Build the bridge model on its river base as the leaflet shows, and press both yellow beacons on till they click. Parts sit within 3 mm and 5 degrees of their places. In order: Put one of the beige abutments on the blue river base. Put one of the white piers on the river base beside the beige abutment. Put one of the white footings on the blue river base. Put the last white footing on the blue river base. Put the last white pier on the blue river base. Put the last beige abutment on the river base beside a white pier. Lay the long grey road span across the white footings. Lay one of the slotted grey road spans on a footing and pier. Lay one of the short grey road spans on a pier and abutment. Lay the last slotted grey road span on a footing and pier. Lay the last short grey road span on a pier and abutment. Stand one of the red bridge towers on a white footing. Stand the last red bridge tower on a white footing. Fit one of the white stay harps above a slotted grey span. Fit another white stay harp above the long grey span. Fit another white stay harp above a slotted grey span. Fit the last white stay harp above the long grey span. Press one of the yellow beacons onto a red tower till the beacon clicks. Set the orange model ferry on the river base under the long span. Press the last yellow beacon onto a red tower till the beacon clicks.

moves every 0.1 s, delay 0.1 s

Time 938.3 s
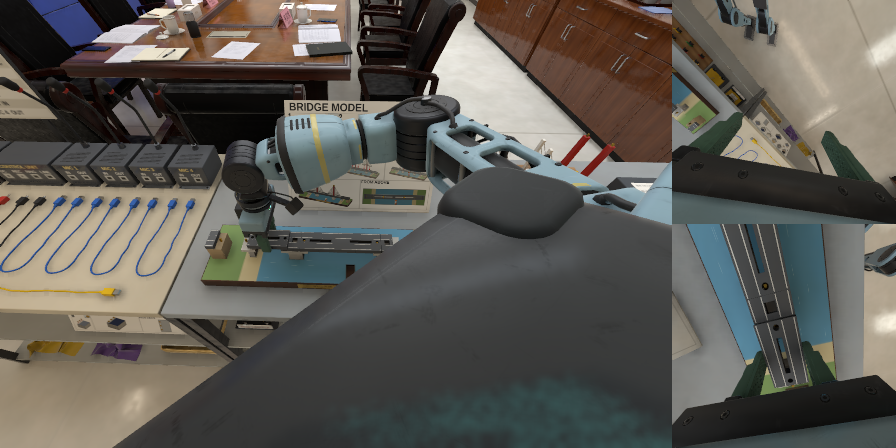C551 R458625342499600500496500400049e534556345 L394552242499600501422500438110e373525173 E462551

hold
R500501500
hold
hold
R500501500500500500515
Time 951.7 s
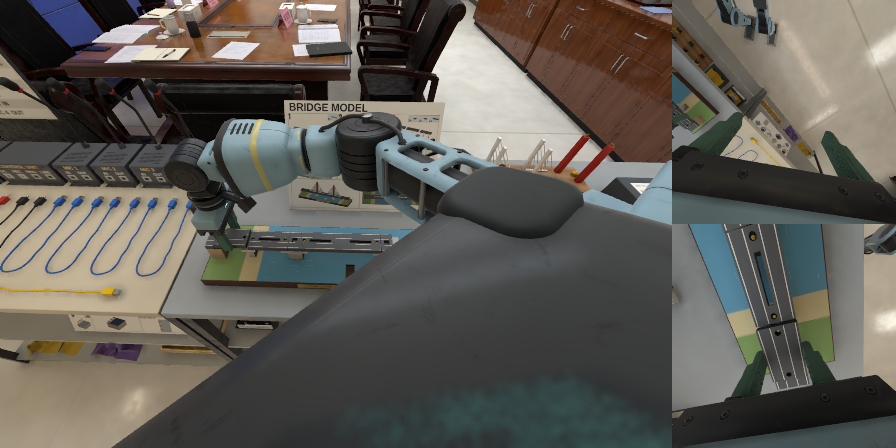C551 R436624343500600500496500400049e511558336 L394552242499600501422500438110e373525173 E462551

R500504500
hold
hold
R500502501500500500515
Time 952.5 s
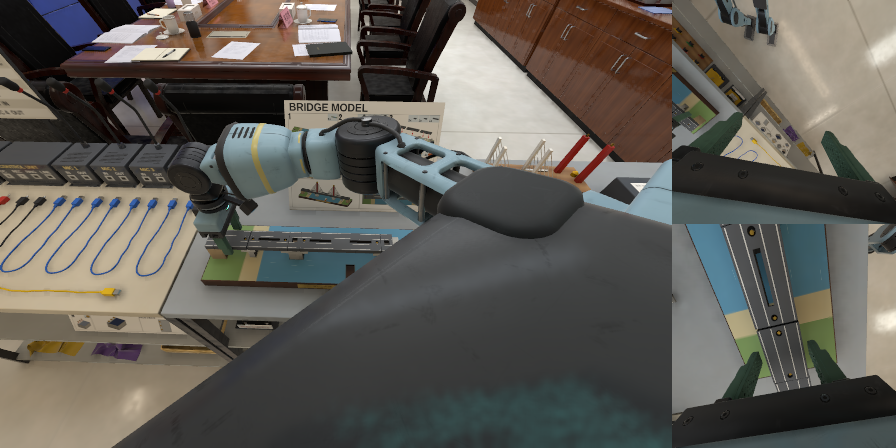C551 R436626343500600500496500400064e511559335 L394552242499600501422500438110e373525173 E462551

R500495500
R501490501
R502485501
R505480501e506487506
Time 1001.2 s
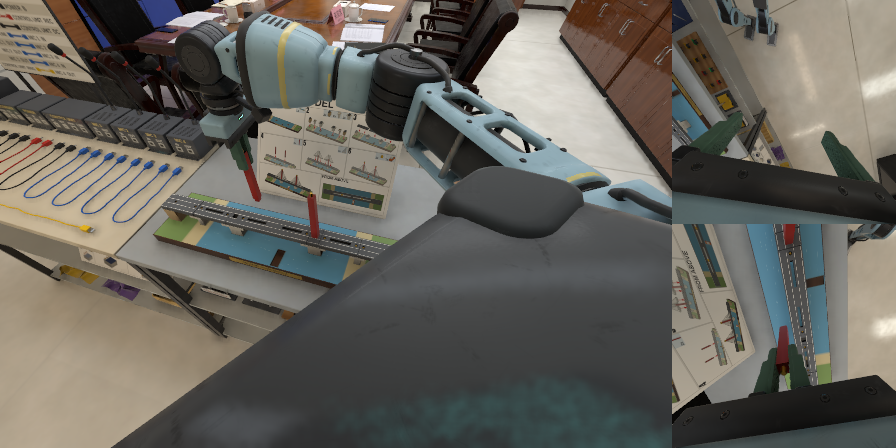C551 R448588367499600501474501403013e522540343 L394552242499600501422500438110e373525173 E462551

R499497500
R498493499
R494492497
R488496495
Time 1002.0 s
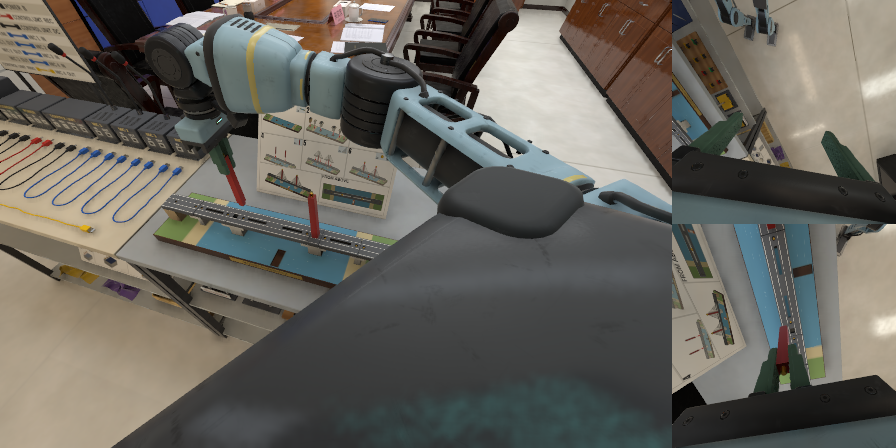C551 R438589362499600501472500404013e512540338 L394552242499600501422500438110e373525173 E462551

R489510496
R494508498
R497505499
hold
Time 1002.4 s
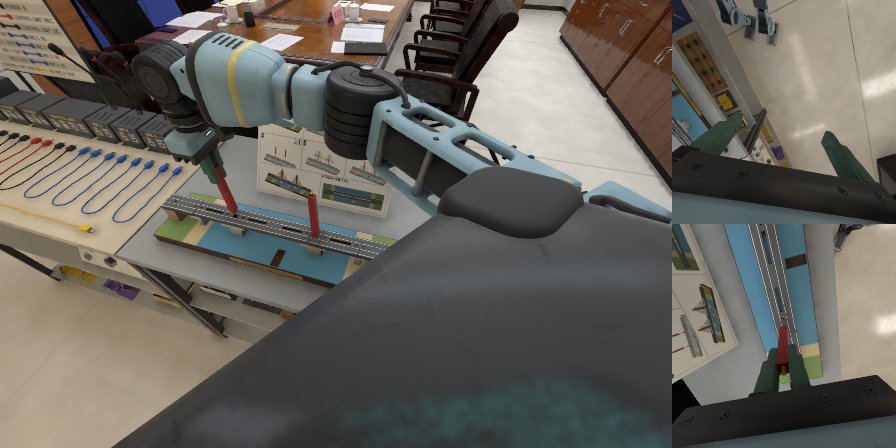C551 R433593361499600501472501404013e506542335 L394552242499600501422500438110e373525173 E462551

hold
hold
R500500500499500500500
R499502500
R499504500499500500500
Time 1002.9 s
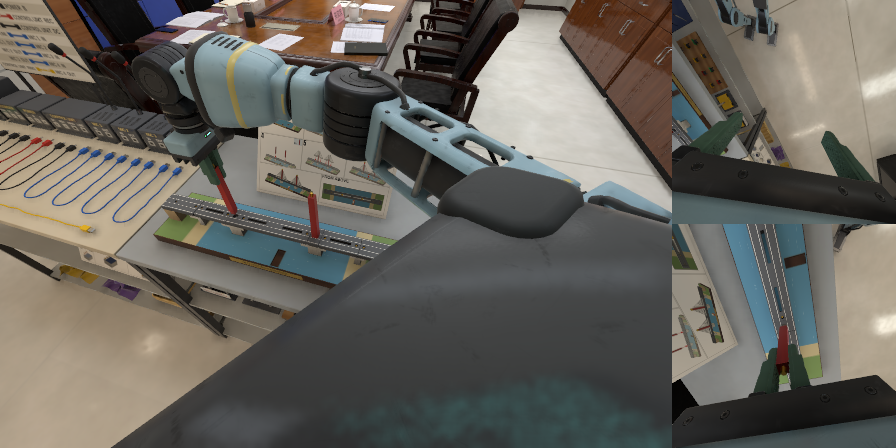C551 R433593361499600501471500404013e506542334 L394552242499600501422500438110e373525173 E462551

R500504499
R500504499
R500505500
R500505500
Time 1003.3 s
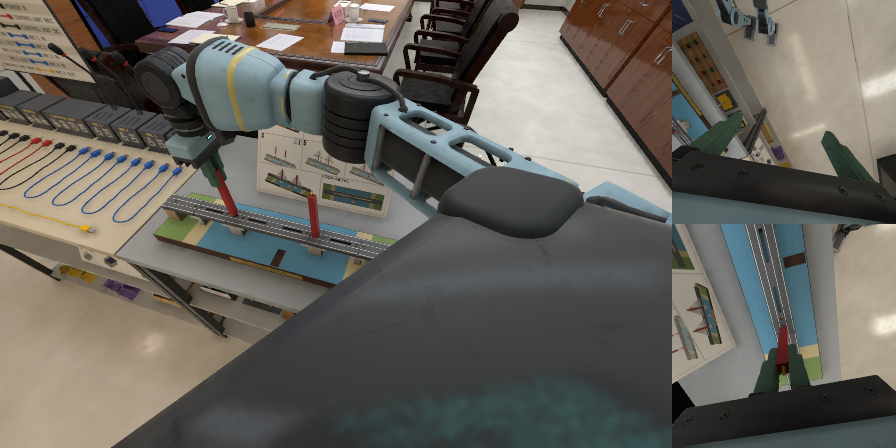C551 R433595361499600500471500404013e506543334 L394552242499600501422500438110e373525173 E462551

R500504500
R500504500
R500504500
R500504500
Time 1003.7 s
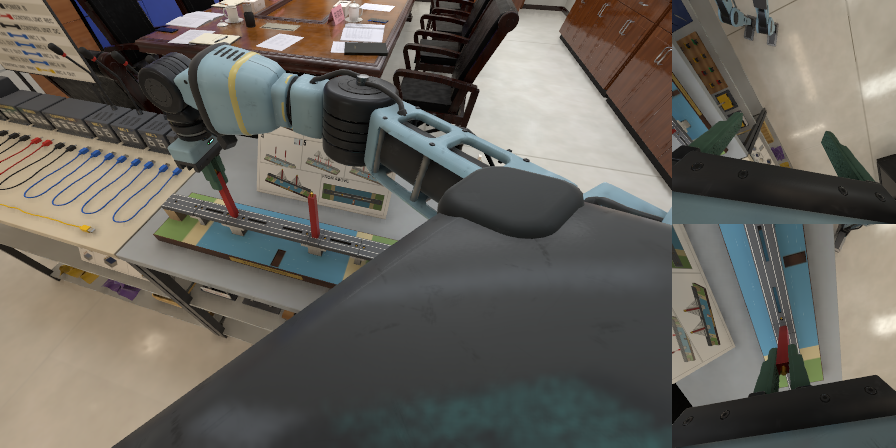C551 R433597361499600500471500404013e506544334 L394552242499600501422500438110e373525173 E462551

R500504500
R500503500
hold
hold
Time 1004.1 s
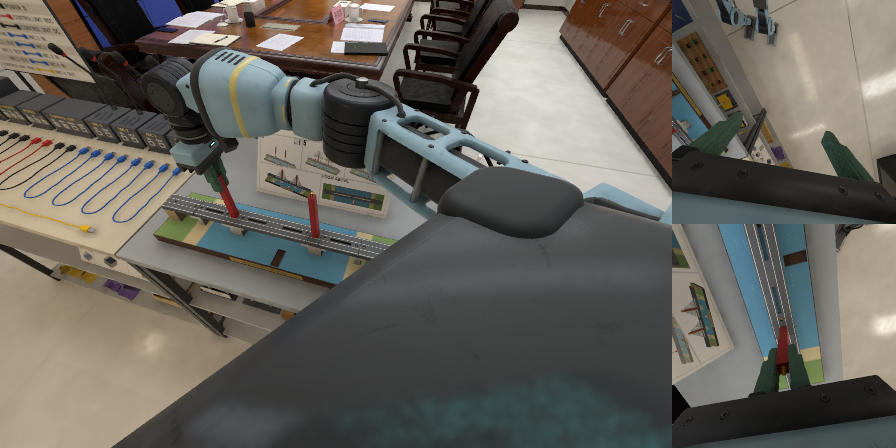C551 R433599361499600500471500404013e506545334 L394552242499600501422500438110e373525173 E462551

R500500500500500500517
hold
hold
hold
hold
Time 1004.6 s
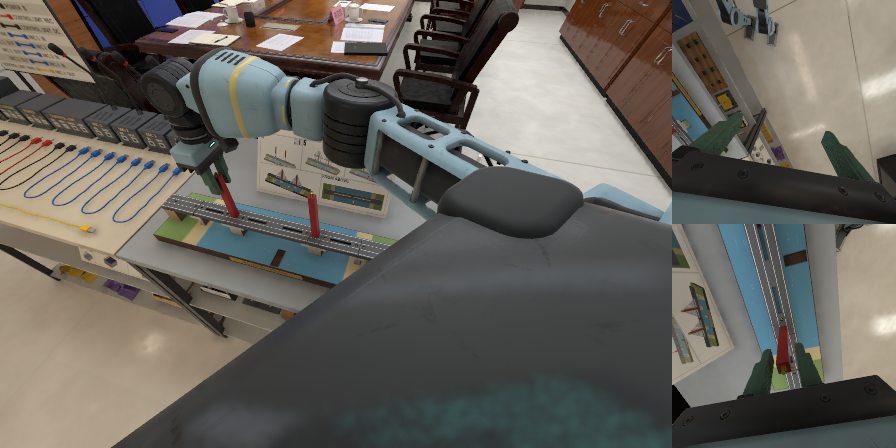C551 R433599361499600500471500404030e506545334 L394552242499600501422500438110e373525173 E462551

R500495500
R500490500
R500483500
R501477500500501500500
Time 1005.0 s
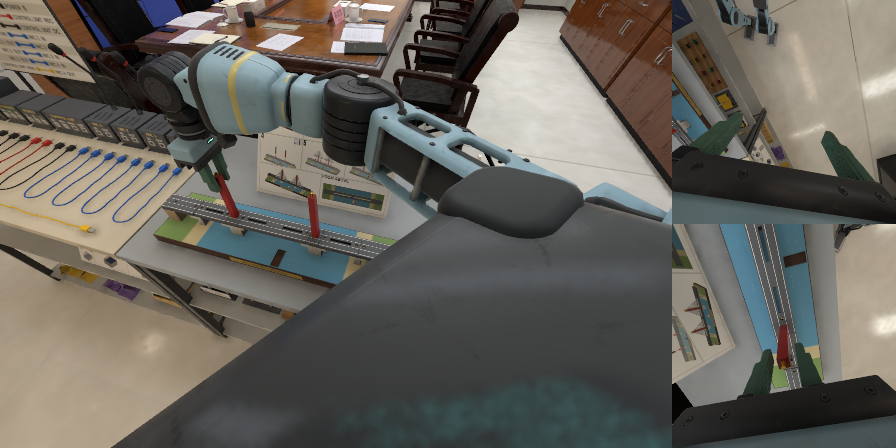C551 R433596361499600500471500404030e506544334 L394552242499600501422500438110e373525173 E462551

R504469500500503500500e504481503
R510465499500507500500
R527472499500516500500
R543484499499525500500
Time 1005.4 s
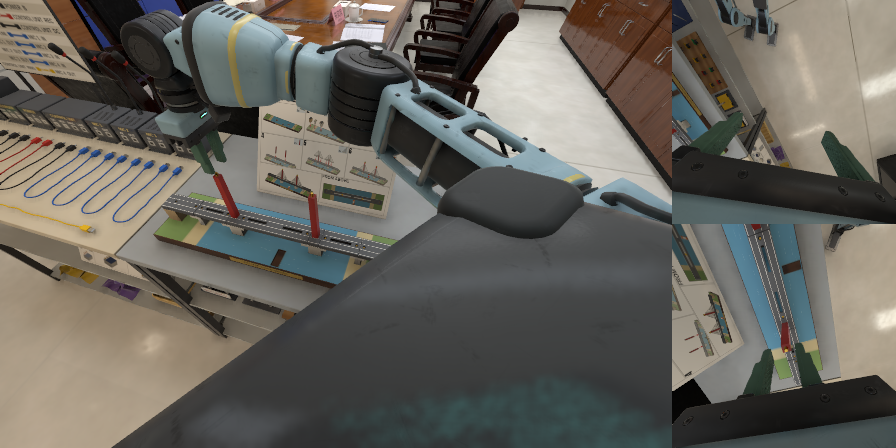C551 R437582360499600500463500407030e508537336 L394552242499600501422500438110e373525173 E462551

R553494501499530500500
R557501501500533500500e561503520
R559505501500534500500e561503515
R559505503499534500500
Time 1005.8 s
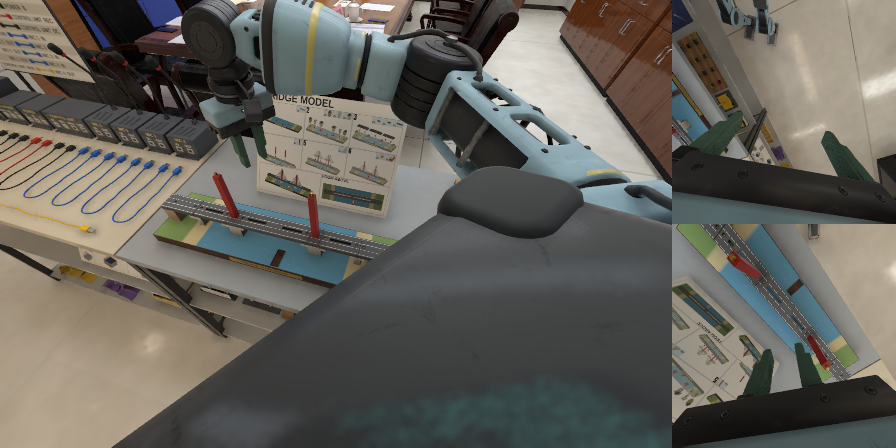C551 R460580361498600501426500433030e532537346 L394552242499600501422500438110e373525173 E462551

R559507505499534500500
R560507507499534500500
R560507509499533500500
R561508510499533499500
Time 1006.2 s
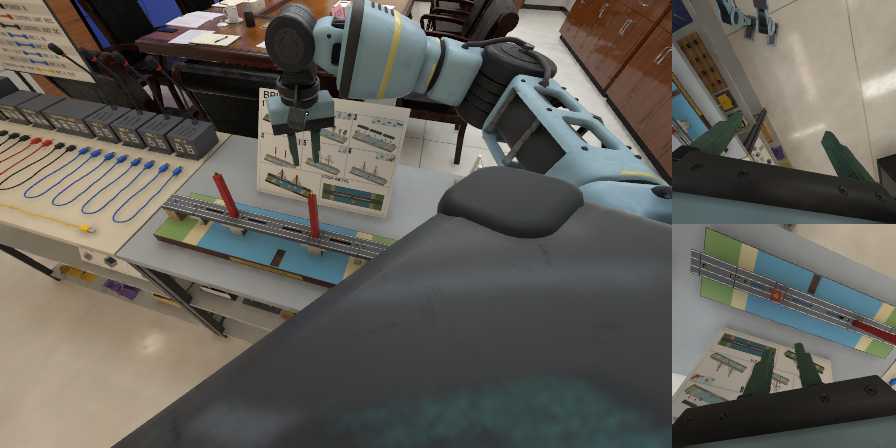C551 R486582363498600501402498479030e558540349 L394552243499600501422500438110e373525173 E462551

R561508512499534499500e553500488
R561507514500533500500
R561508515500533500500
R561509516499533500500
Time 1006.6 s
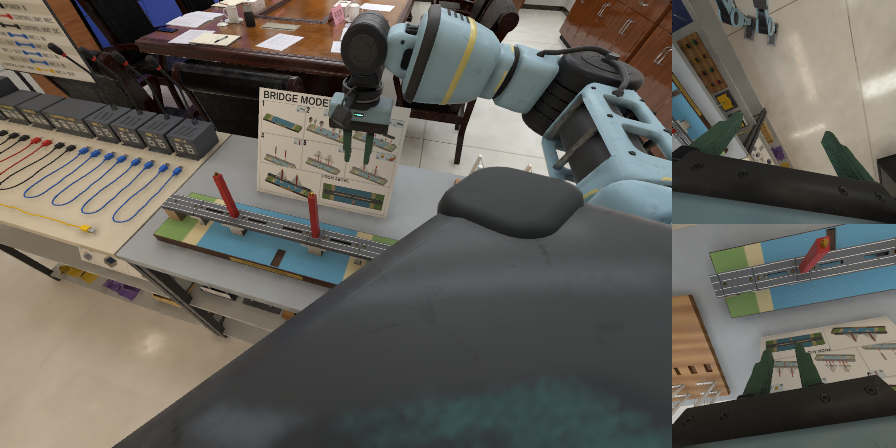C551 R513586369498600501404498529030e582540343 L394552242499600501422500438110e373525173 E462551

R561509518499532500500
R560509520500532499500
R560510521500531499500
R559511522500530500500
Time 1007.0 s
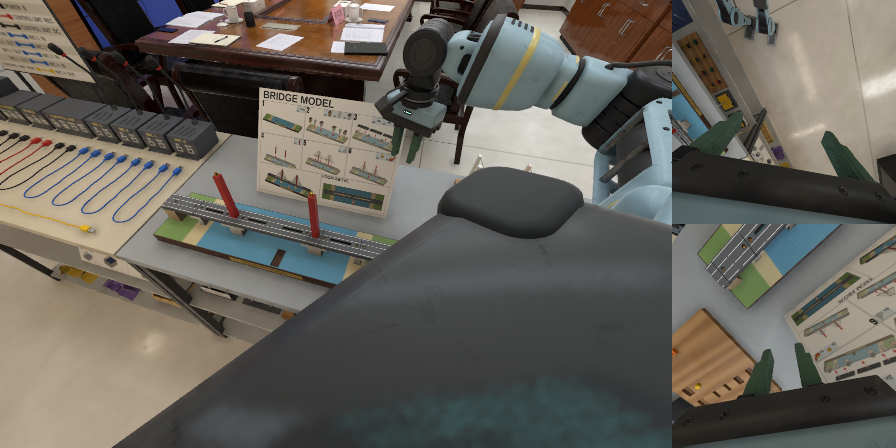C551 R540590377499600501430499572030e601541334 L394552242499600501422500438110e373525173 E462551

R559511523500530500500
R558510524500530499500
R557511525500530499500
R557511526500529500500
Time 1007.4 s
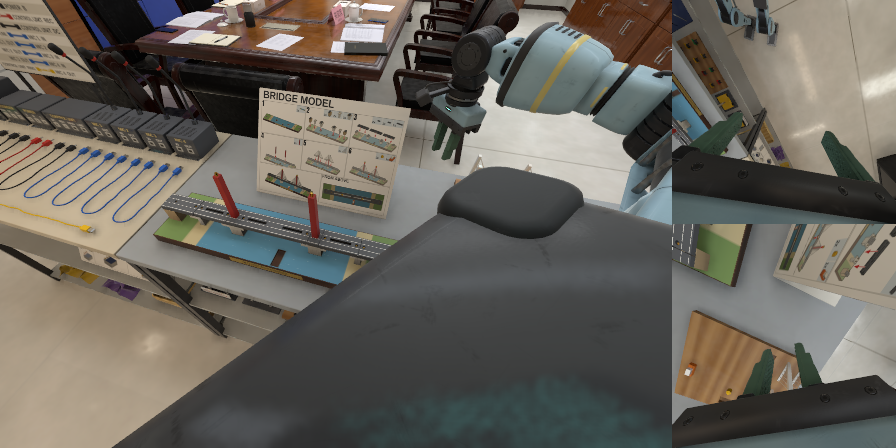C551 R566595388499600500470499595030e610541326 L394552242499600501422500438110e373525173 E462551

R557511527500528500500
R556512527500527499500
R549513525500524499500
R539513521500520499500
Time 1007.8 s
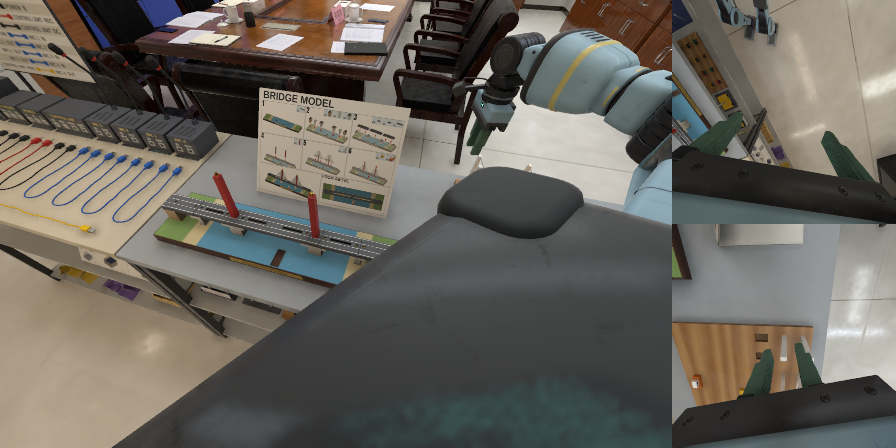C551 R591600400499600500512500599030e611542325 L394552242499600501422500438110e373525173 E462551

R527513515501514499500
R516512510501508499500
R509510506500504500500e493500506
R506508504500503500500
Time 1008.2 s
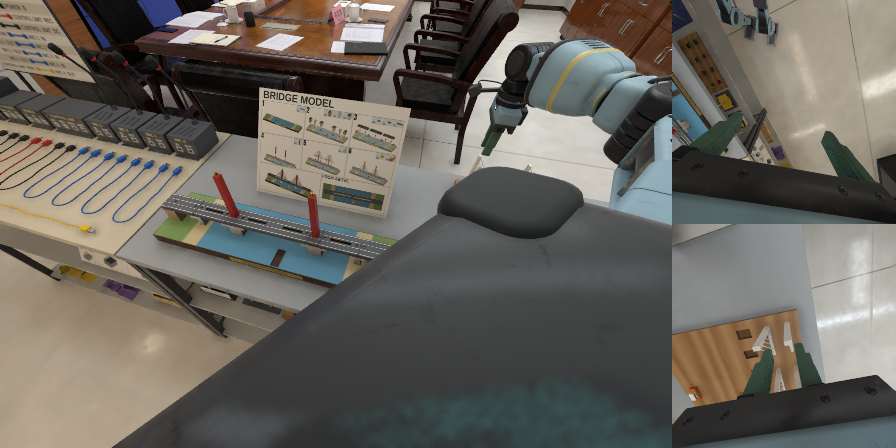C551 R602605405499600500531501595030e607544329 L394552242499600501422500438110e373525173 E462551

hold
R500502500
hold
hold
R499504500501500500500
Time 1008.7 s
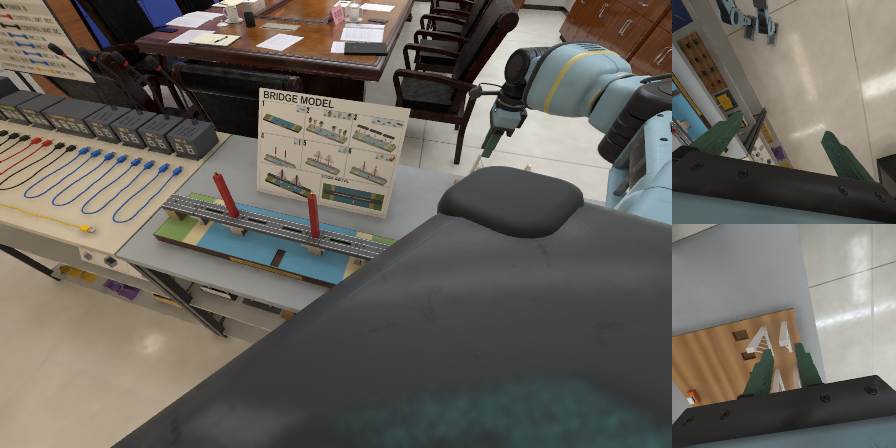C551 R603607406499600500533500594030e606544330 L394552243499600501422500438110e373525173 E462551

R499508500
R500515500501500500500
R500521500
R500521500
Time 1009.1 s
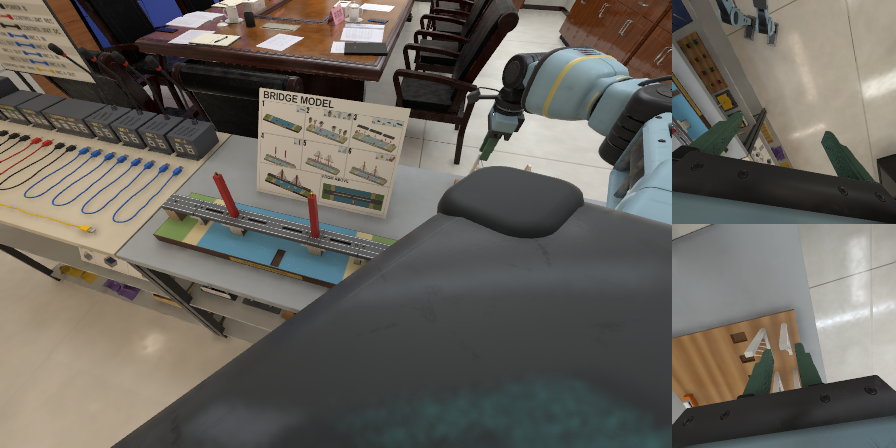C551 R603611406499600501533499594030e606545330 L394552243499600501422500438110e373525173 E462551

R499517500
R500511500
R500505500
R500502500
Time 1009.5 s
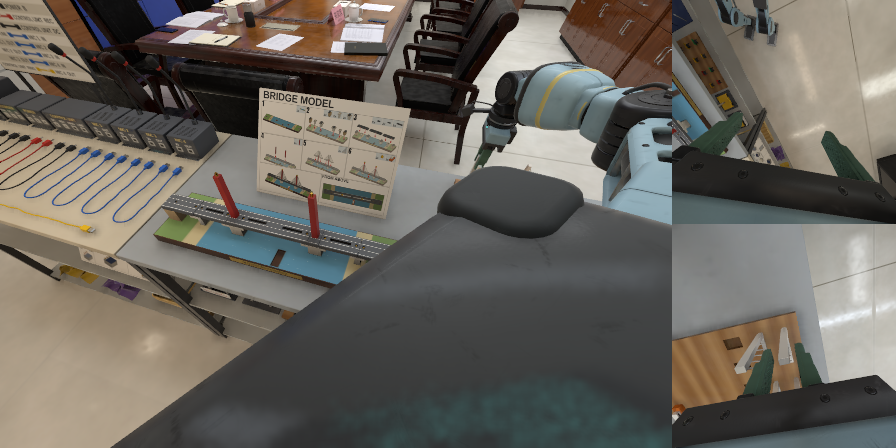C551 R603618406500600501533499594030e605547331 L394552243499600501422500438110e373525173 E462551

hold
hold
hold
R500500500500500500470
hold
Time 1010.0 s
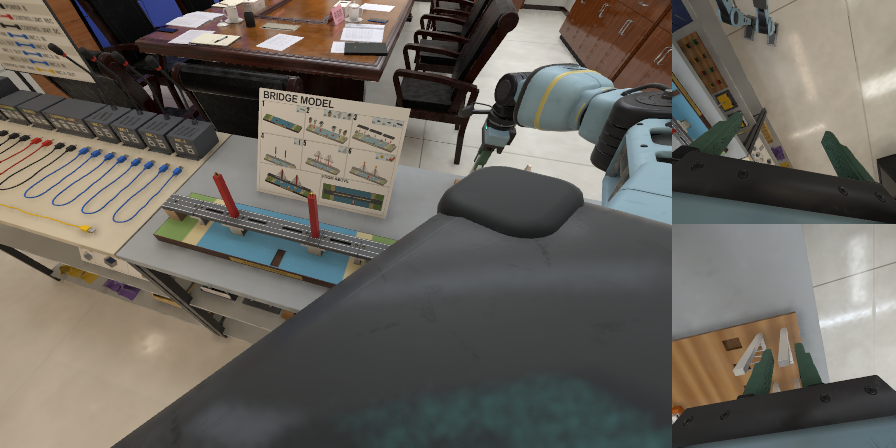C551 R603619406499600501533499594030e604547331 L394552243499600501422500438110e373525173 E462551

hold
hold
hold
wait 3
R500495500
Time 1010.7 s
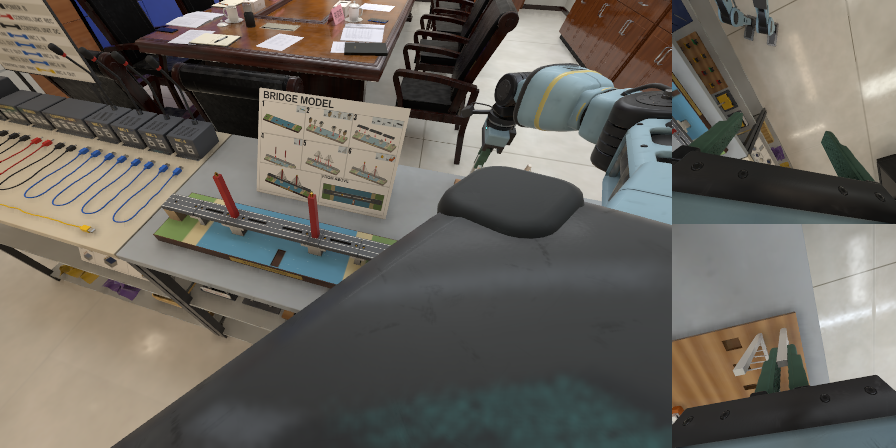C551 R603619406499600501533499594011e605547331 L394552243499600501422500438110e373525173 E462551

R500489500
R499482499
R498476499500499500500
R495465498500497500500
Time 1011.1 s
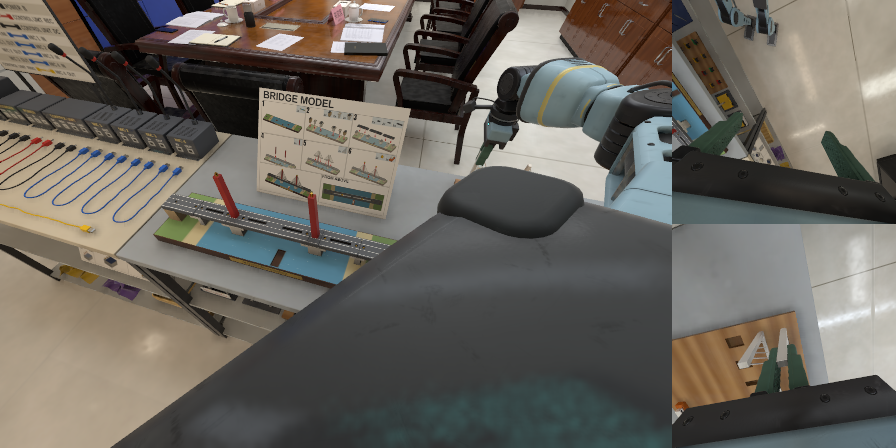C551 R602614406499600501533499594011e606545330 L394552243499600501422500438110e373525173 E462551

R490455496500495500500
R484448492500493500500
R476445488499489500500
R466450483499484500500
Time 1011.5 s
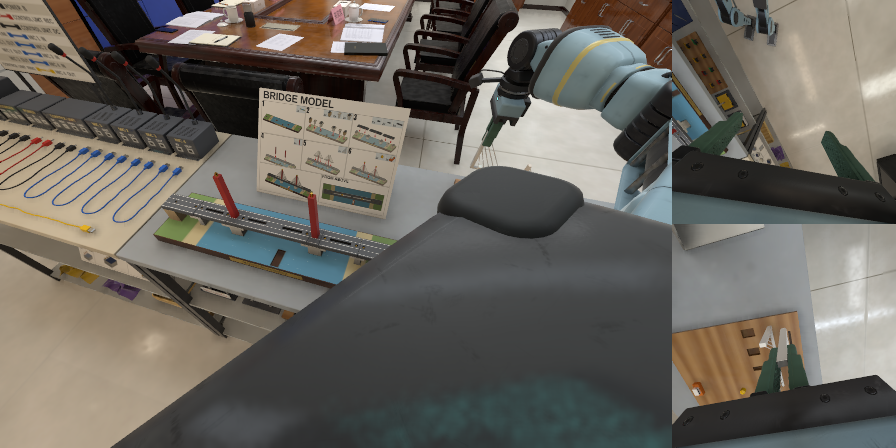C551 R598596404499600502526498596011e609542327 L394552243499600501422500438110e373525173 E462551

R457459479499480500500
R450469476499476501500
R446475475499474501500
R443478475500473501500
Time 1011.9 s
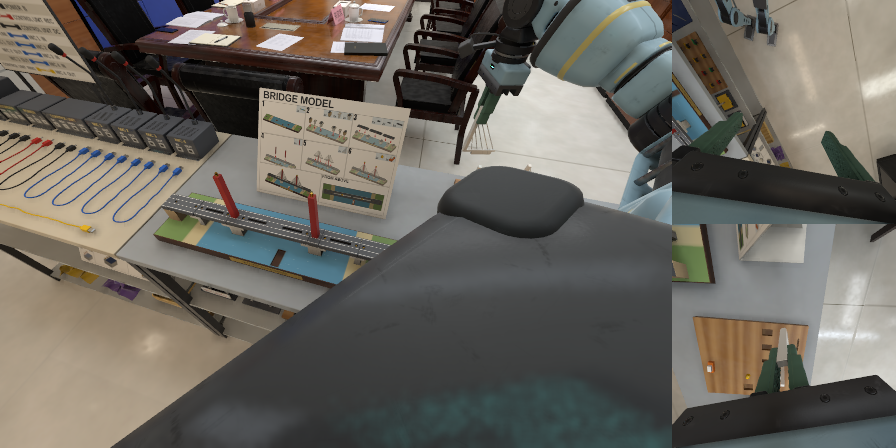C551 R580577395499600502497498600011e611539326 L394552243499600501422500438110e373525173 E462551

R442479475499472501500e488496512
R442480475499471500500e483494515
R441479477499471500500e477494518
R441481478499471500500e473493520
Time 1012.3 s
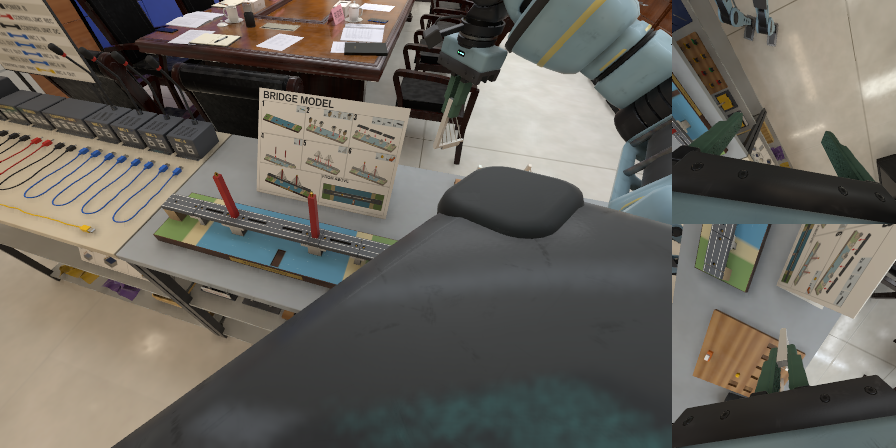C551 R556567384498600501457498590011e606537330 L394552242499600501422500438110e373525173 E462551

R440483479500471501500
R440487480500470501500
R439490480500469500500
R438495481500469500500e456491519
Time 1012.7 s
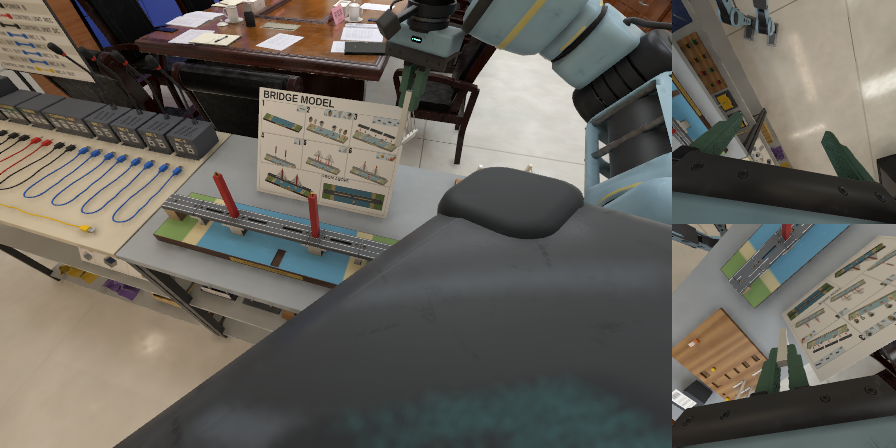C551 R530559374498600501422498562011e592534339 L394552242499600501422500438110e373525173 E462551

R437498483500468500500e456486515
R437498484500468501500e454482512
R437499485500468501500e452484509
R437499487500467500500e446489507
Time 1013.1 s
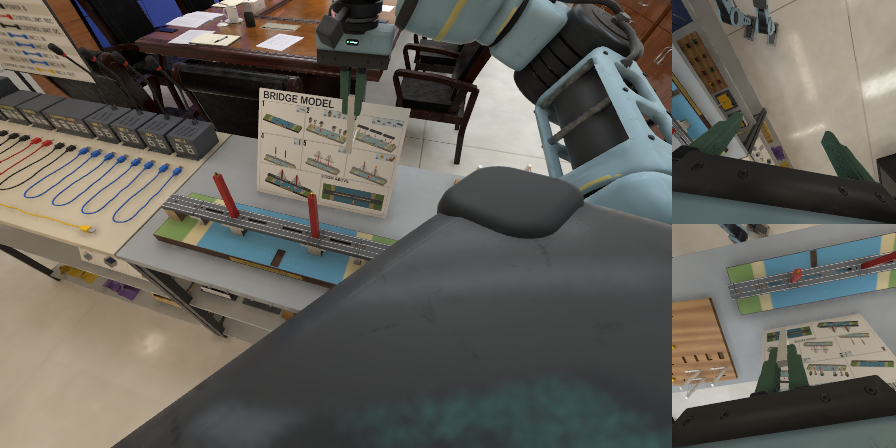C551 R502558367498600500402498518011e572529346 L394552242499600501422500438110e373525173 E462551

R437500489500466500500e444493503
R438502491500467500500
R438500493501467501500
R439503494501467501500
